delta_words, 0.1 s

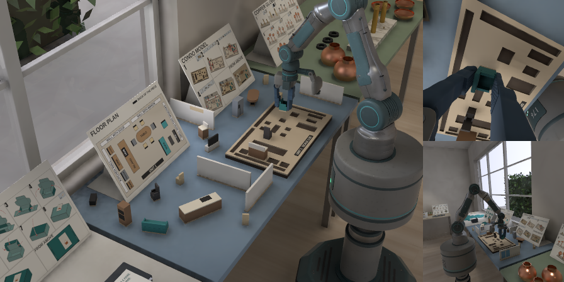R 313 1379 2173, 1 100 -6, 91 -3 -41, 33. Base. Camera 1463, 0 58 81, 100 1 0

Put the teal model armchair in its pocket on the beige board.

R right 43 down 16 away 17 tipnear 1 cw 4 tipright 1 close 6 B500500500
